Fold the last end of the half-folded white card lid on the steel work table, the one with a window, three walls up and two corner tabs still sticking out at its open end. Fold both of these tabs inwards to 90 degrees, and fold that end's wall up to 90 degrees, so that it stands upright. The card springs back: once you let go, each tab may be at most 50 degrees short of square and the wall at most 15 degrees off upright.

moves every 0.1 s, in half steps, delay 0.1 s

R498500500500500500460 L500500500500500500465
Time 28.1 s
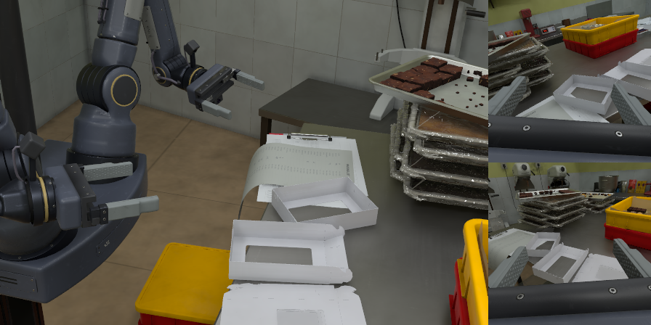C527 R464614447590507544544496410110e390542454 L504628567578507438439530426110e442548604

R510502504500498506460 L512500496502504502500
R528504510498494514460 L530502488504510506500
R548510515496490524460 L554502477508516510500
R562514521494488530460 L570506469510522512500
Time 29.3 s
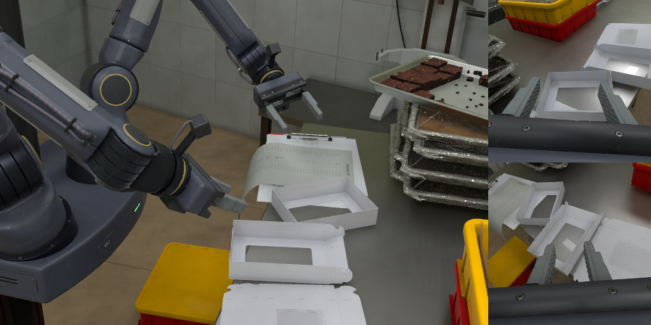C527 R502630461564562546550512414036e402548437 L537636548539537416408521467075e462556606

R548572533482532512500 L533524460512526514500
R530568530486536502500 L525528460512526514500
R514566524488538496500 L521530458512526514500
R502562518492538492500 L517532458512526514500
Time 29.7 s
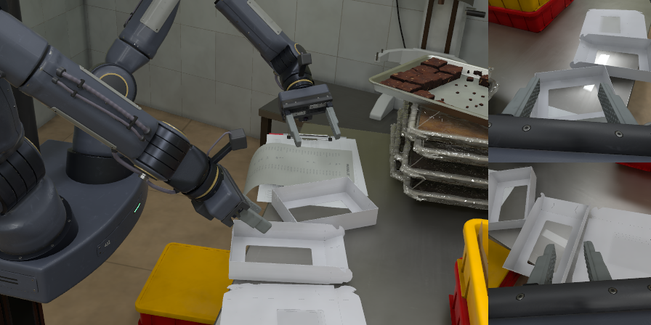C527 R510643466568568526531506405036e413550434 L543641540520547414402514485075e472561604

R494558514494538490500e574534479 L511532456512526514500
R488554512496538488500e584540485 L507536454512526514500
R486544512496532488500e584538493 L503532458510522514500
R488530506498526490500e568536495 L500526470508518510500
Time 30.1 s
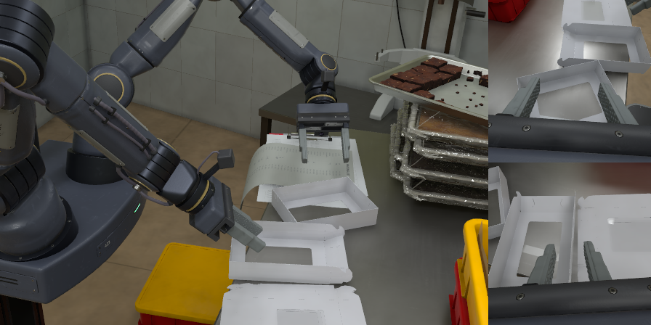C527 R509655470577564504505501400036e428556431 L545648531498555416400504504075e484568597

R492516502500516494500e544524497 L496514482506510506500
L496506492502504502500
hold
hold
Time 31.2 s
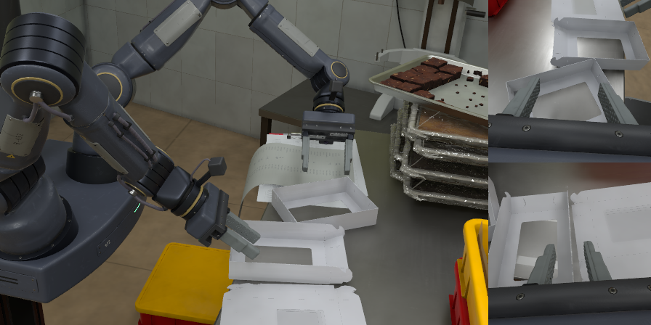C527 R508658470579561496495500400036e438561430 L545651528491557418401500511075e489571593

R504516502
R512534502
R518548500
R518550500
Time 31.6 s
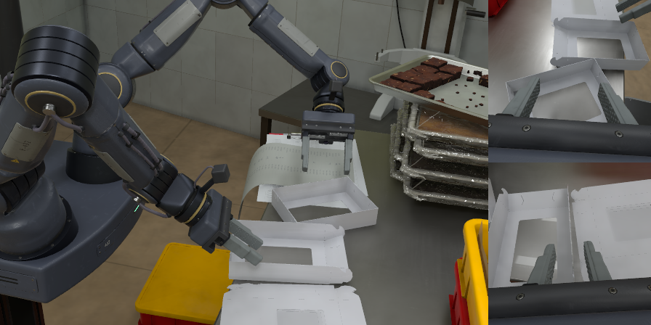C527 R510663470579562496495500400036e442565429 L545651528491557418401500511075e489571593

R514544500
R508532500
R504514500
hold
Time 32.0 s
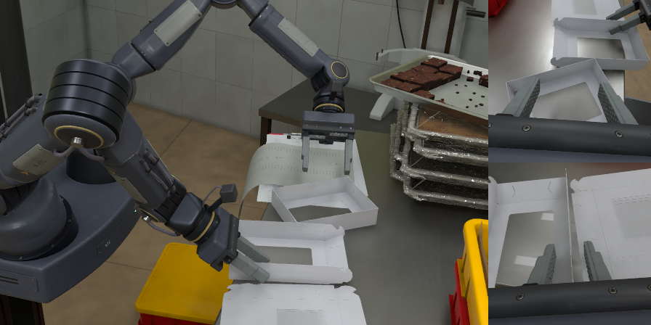C527 R513672470579561496495500400036e451574426 L545651528491557418401500511075e489571593

hold
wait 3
R496498500
hold
hold
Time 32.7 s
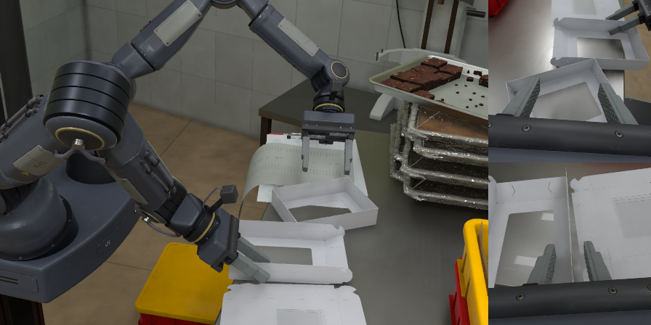C527 R513671470579561496495500400036e451574426 L545651528491557418401500511075e489571593

hold
R498498500500500500464
hold
hold
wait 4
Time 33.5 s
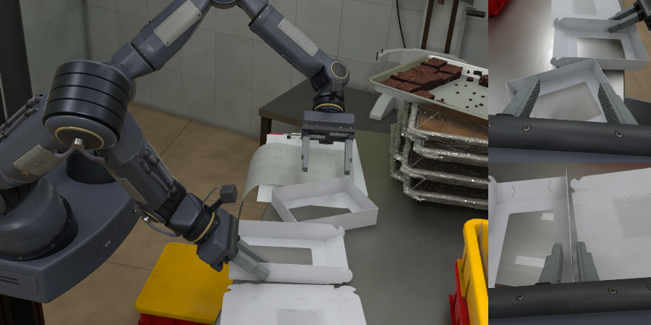C527 R513671470579562496495500400010e451574426 L545651528491557418401500511075e489571593

hold
R498484496
R498458490
R500432488500498498500
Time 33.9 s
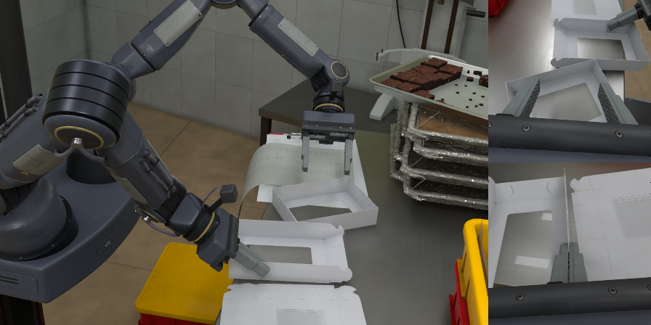C527 R513669470579562496495500400000e447571427 L545651528491557418401500511075e489571593

R504416490500490500500
R510426494500480500500
R518458496500470500500
R522488498500462500500
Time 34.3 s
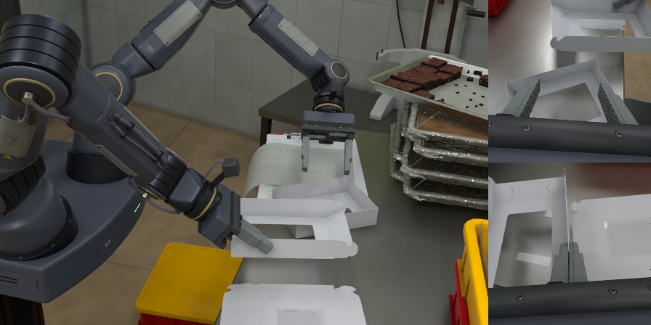C527 R514656468579561502502500400000e434560429 L545651528491557418401500511075e489571593

R522498496500460500500
R520500498500462498500
R522498502500462498500
R522498504500460500500
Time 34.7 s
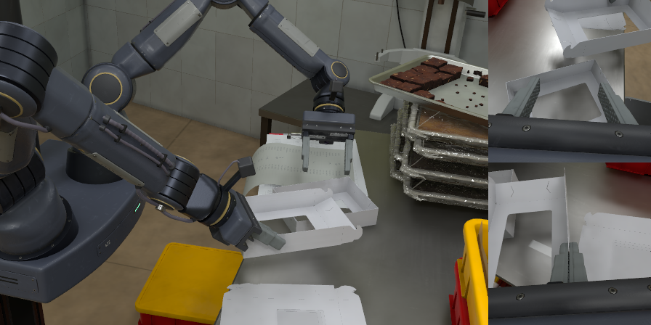C527 R519654468575561523529500404000e429563422 L545651528491557418401500511075e489571593

R522498506500460500500 L498498500
R520498506502462500500
R520498508502462500500
R520498508500462500500
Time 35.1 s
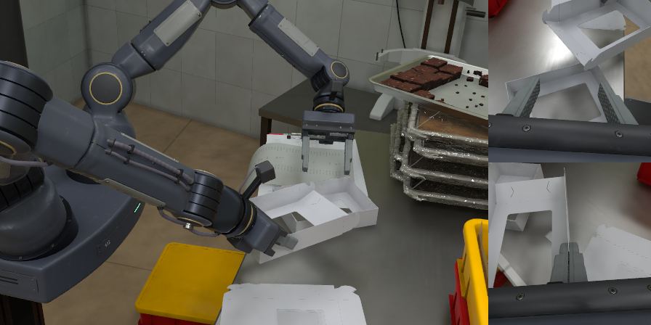C527 R525654469564562545558500418000e430574411 L545651528491557418401500511075e489571593

R520500512500460498500
R520498514500460498500
R518498516502462500500e538552487
R518498518500462500500 L496500496
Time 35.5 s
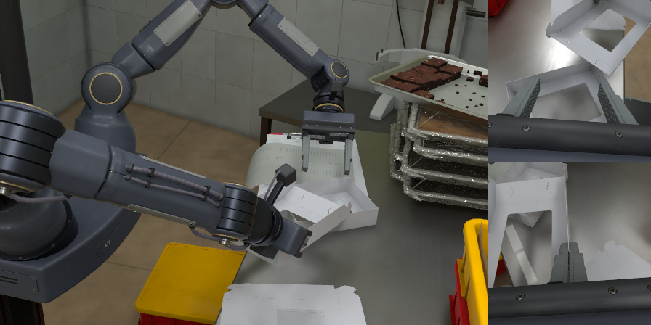C527 R529654471549561562578500438000e437584408 L545651528491557418401500511075e489571593

R516500518500462500500 L492504486
R514498518500464500500 L490506478
R508498514500472500500 L490508478
R504498510500484500500 L492506484
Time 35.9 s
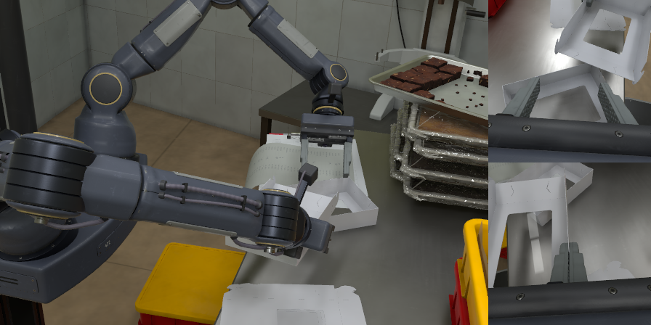C527 R533654474533561572591500458000e444590408 L544652525491557418401500511075e489571592

R500498506500494500500 L494502492
hold
hold
hold
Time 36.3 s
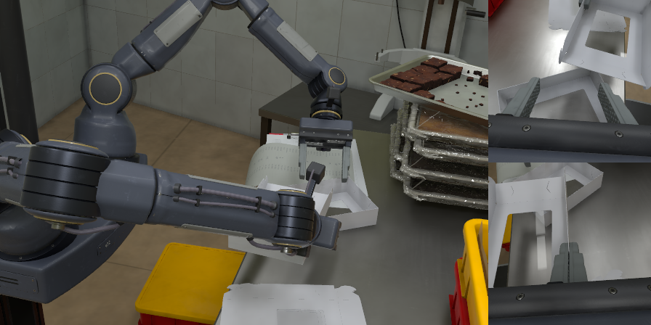C527 R533654475528561574594500465000e446592410 L543653523491557418401500511075e490571591

L500518496
L502536490502502498500
L500540484
L494530478
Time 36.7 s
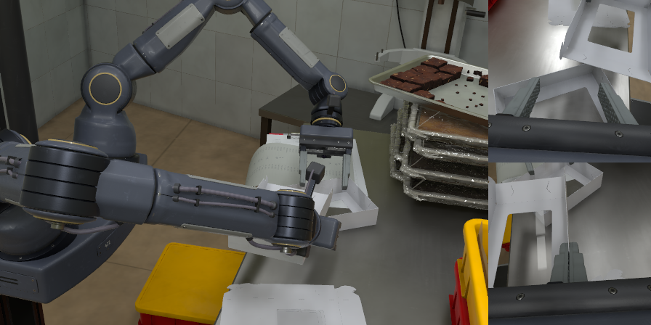C527 R533654475528561574594500465000e446592410 L544658522491558419401501512075e492573591

R498498500 L488514470
L483500464
L486484466
L486476470
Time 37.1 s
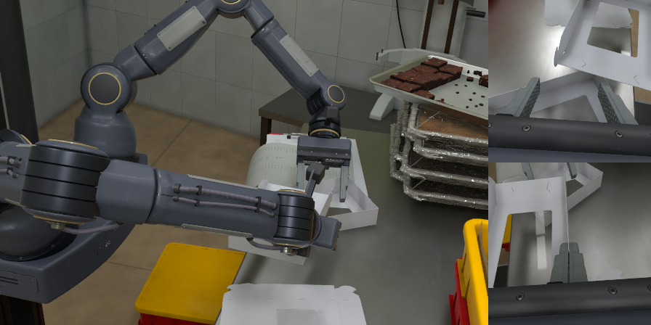C527 R533654475528561574594500465000e446592410 L541660514491558419401501512075e493574588

L488478472
L488484474
L488490478
L486494484
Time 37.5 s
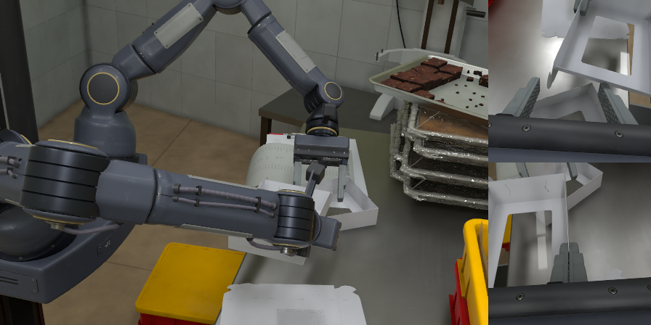C527 R533654475528561574594500465000e446592409 L540656509491558419401501512075e492572586

L480498496
L474500504
L470500508500502500500
L472498508500508500500
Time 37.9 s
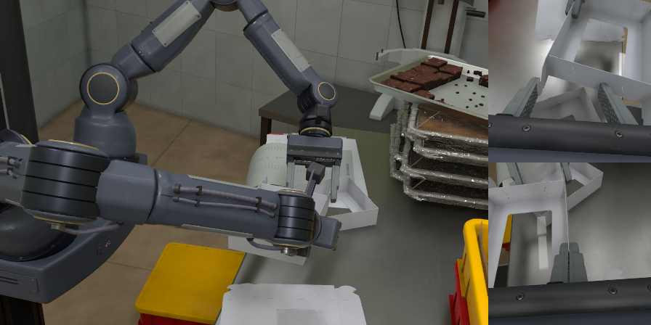C527 R533654475527561574594500465000e446592410 L535656509491558419401501512075e491570586

L476500506500518500500
L478502504500526500500
L484502502500532500500
L490500498500532500500
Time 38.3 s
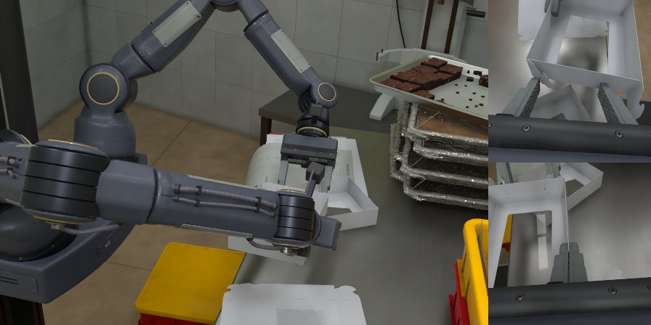C527 R533654475528561574594500465000e446592410 L531657510480558421403501525075e491571586

L494500496500526502500
L496500494500518500500
L496498496500510500500
L496498500500506500500
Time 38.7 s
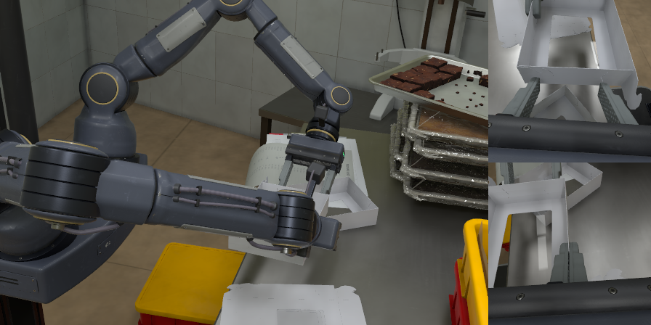C527 R533654475528562574594500465000e446592409 L530657509466558426409500542075e495575583

L494498518498498500500
L495498540498490500500
L497498560500486500500
L497498566500486500500
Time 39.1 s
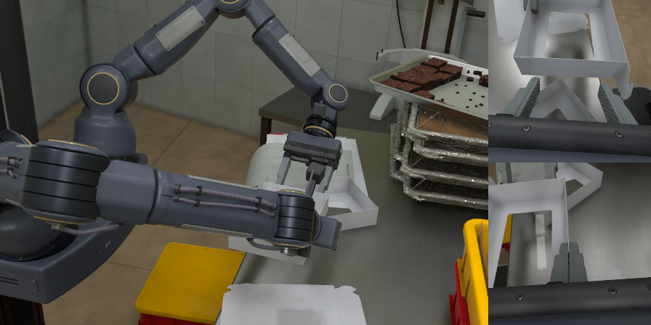C527 R533654475528561574594500465000e446592410 L530657515469558424408500538075e494574585

L481498556500488500500
L463500543500488500500
L456498513500490500500
L462500493500492500500
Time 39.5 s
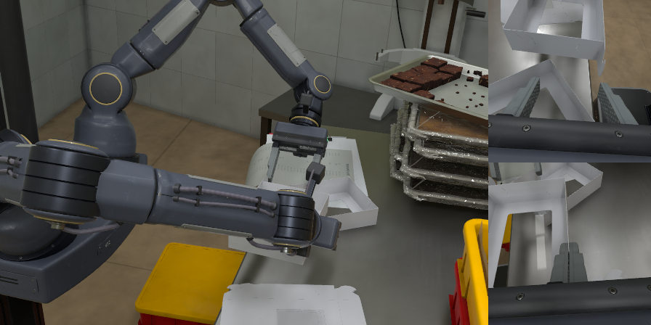C527 R533654475528561574594500465000e446592410 L525657525476558422405500530075e488569593

L478498474500496500500
L494498466
L513498464
L526498468
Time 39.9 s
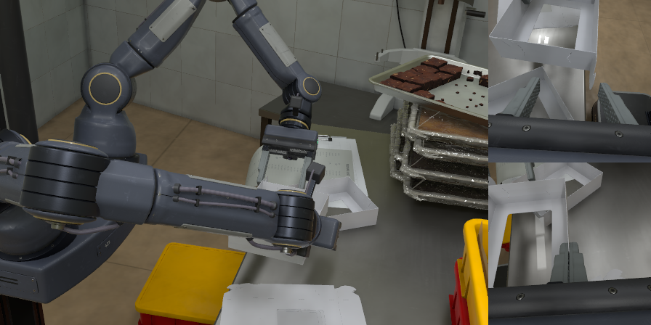C527 R533654475528561574594500465000e446592410 L522657519478558421404500527075e485567593

L524500472
L518498472
L508498472
L500498476
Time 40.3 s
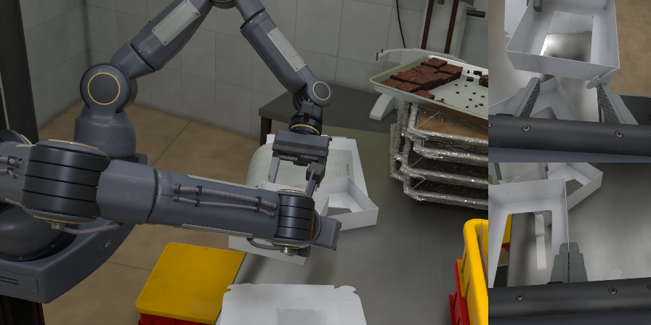C527 R533654475528561574594500465000e446592410 L527657513478558421404500527075e489570589

L496498484
L498498494
L504496508
L510496524
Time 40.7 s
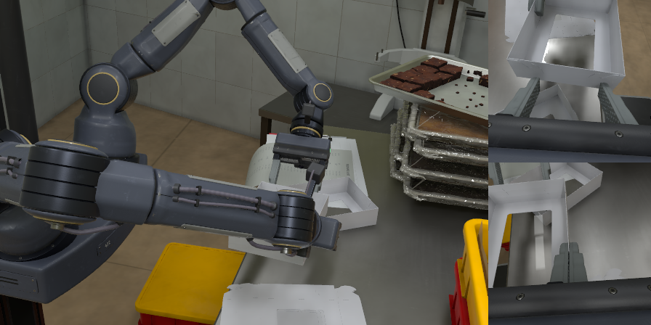C527 R533654475528561574594500465000e446592409 L526657510478558421404500528075e490570587

L517490538
L517486538
L512488526
hold
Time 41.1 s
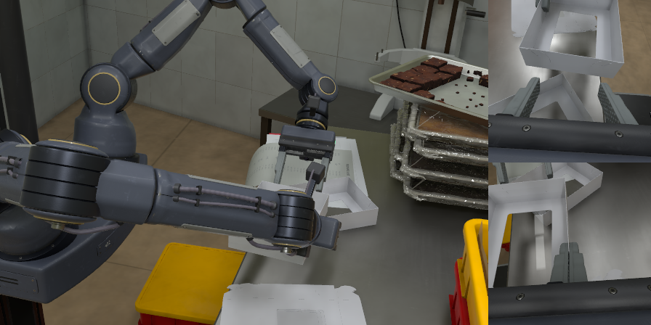C527 R533654475528561574594500465000e446592410 L530655517478558421404500527075e489570589

L498498502
hold
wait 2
L492488518
L487478536
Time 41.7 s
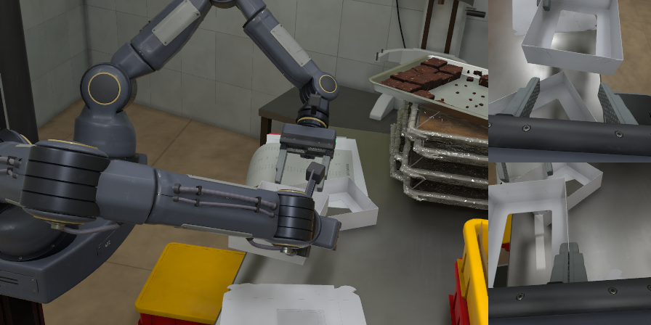C527 R533654475528561574594500465000e446592409 L530655518478558421404500527075e489570590

R496498496500506500500 L481468556
R492500490500514500500 L477462564
R488500486500526498500 L475458570
R486498484500534498500 L473456570
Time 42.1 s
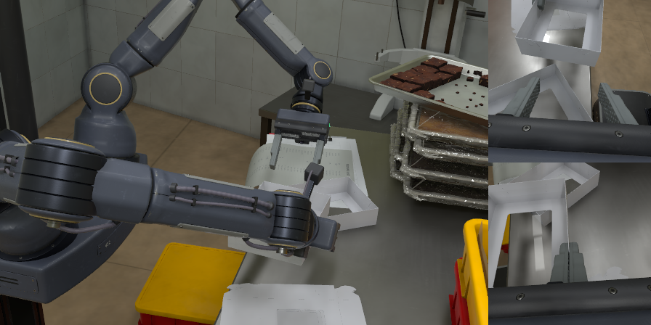C527 R533654474531561573592500461000e445591409 L527649528478558421404500527075e483565594

R484498484500536500500 L475458570
R482498484500536500500 L475462568
R480500484500536500500 L479468556
R478498486500536500500 L485476538
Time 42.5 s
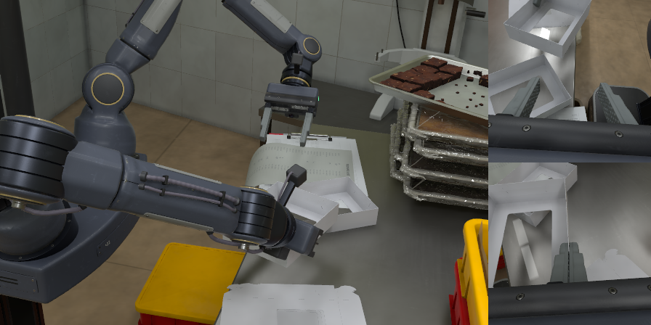C527 R529654471551561561577500436000e435581408 L522639545478558421404500527075e471558600

R480498488500536500500 L492486520
R480498490500536500500
R478500490500536500500
R476498492500536500500
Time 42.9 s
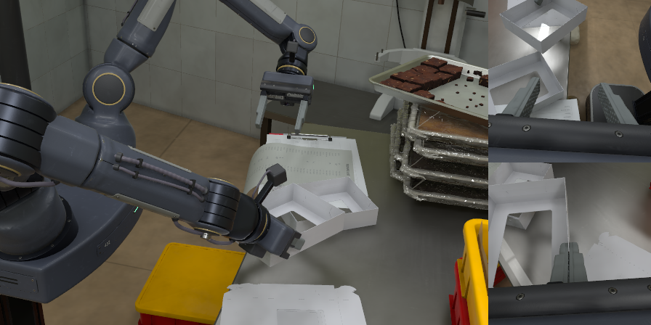C527 R526655468563561548560500420000e431575411 L520637548478558421404500527075e470557600

R476498494500536500500
R476498496500536500500
R478500498500536500500e509458550
R478500498500538500500e513460552
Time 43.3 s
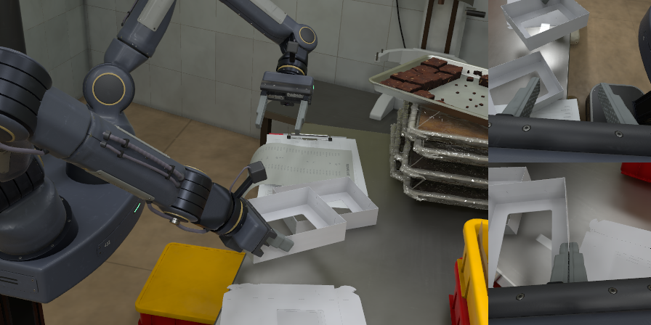C527 R521655467574561527534500406000e430564420 L520637548478558421404500527075e470557600

R478498500500538500500
R476500500500536500500
R476514502500536500500
R478532502500532502500
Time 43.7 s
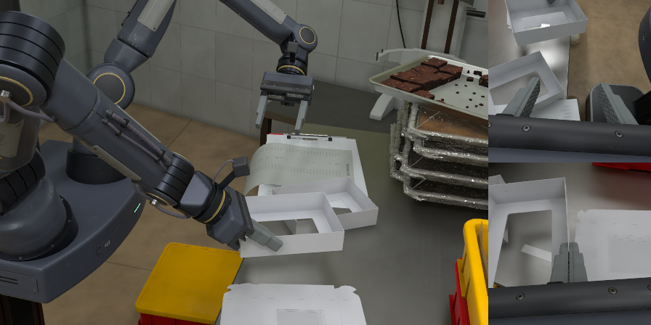C527 R517654467579561509511500401000e432560427 L520637548478558421404500527075e470557600

R486564508500522502500
R494582510
R498568508
R498534504
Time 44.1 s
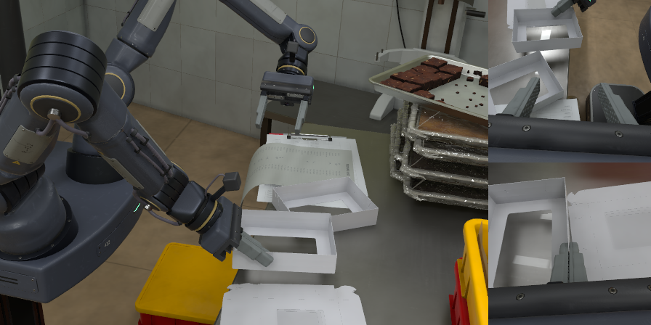C527 R514667468579562496495500400000e446568428 L520637548478558421404500527075e470558600

R496510504
hold
R498500500
hold
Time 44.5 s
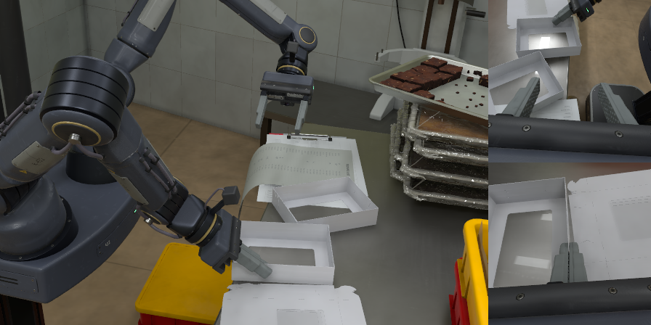C527 R514671469579561496495500400000e450573427 L520637548478558421404500527075e470557600

R500500500500500500536
R498498500
hold
hold
hold
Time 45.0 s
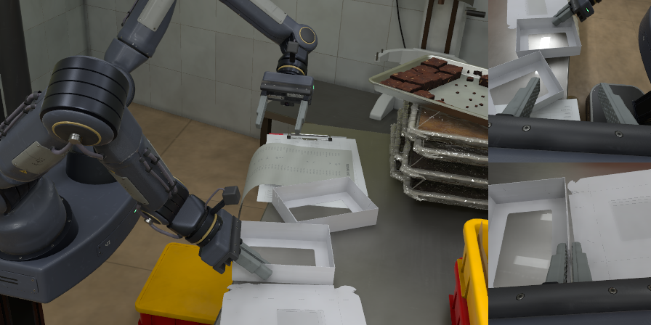C527 R514671469579562496495500400014e450573427 L520637548478558421404500527075e470557600

hold
R498496500
R492482500
R484464500
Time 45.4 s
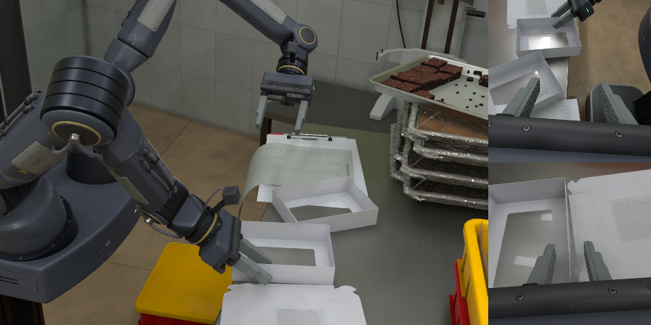C527 R514671469579562496495500400036e449572427 L520637548478558421404500527075e470557600

R476442500
R470430498
R464426487
R460430473
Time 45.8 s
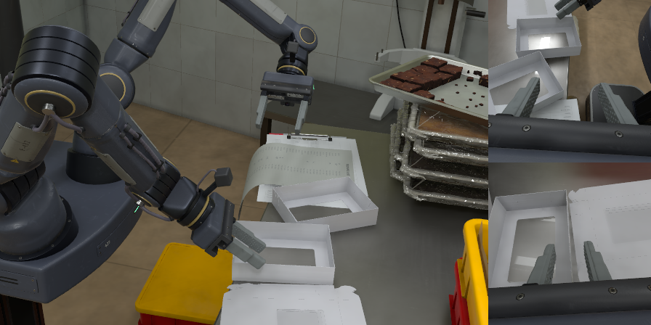C527 R509659469579561496495500400036e434559430 L520637548478557421404500527075e470557600

R459432463
R461434465
R468446470
R476462478
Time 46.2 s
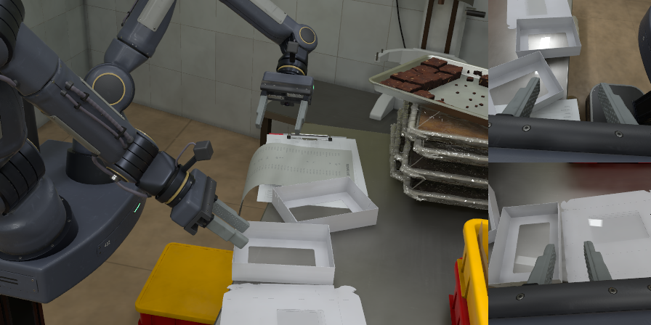C527 R502646463579561496495500400036e415550434 L520637548478557421404500527075e470558600

R488480488
R494492496
hold
hold
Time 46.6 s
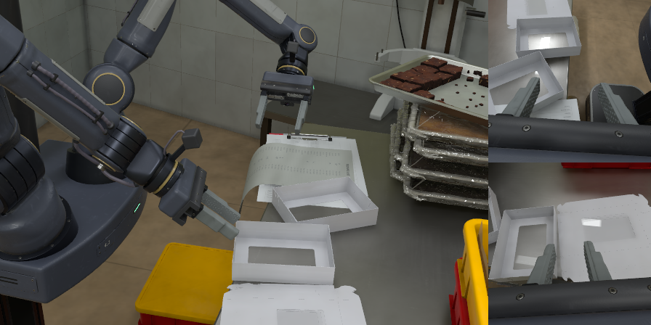C527 R499641460579562496495500400036e405547438 L520637548478558421404500527075e470558600

hold
hold
hold
hold
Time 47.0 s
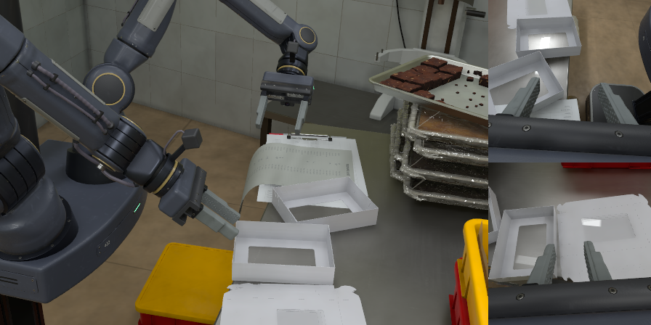C527 R499641460579562496495500400036e405547438 L520637548478558421404500527075e470558600

hold
hold
hold
hold
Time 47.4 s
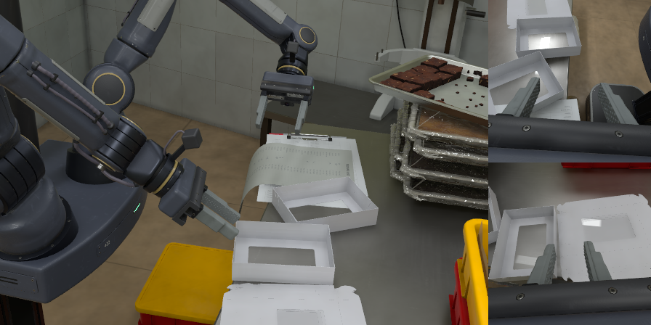C527 R499641460579562496495500400036e405547438 L520637548478558421404500527075e470558600

done
